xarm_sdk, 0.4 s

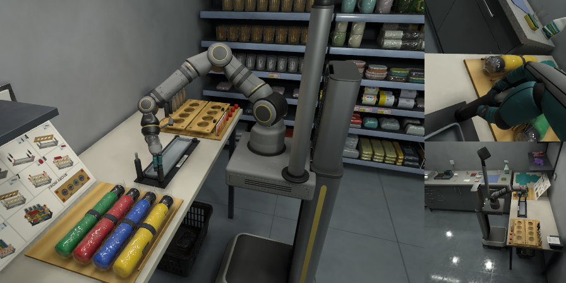R 405 238 937, -1 3 -100, -50 86 3, 14, tips 17 26 104, 17 55 105, 3 50 103. Base. Camera -43 964 1524, 28 -82 -51, -95 -31 -2
arm.set_servo_cartesian([404.9, 237.8, 936.9, 178.5, 0.5, -149.8])
arm.set_gripper_position(146)
arm.move_thumb(17.2, 26.5, 103.6)
arm.move_index(16.7, 55.3, 105.3)
arm.move_middle(2.8, 50.5, 103.3)
base.move(0.0, 0.0, 0.0)

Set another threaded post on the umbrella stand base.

arm.set_servo_cartesian([404.0, 237.3, 934.4, 178.4, 0.5, -181.6])
arm.set_gripper_position(0)
arm.move_thumb(18.2, 49.5, 93.6)
arm.move_index(16.7, 36.3, 98.3)
arm.move_middle(4.3, 46.1, 102.1)
base.move(0.0, 0.1, 0.0)
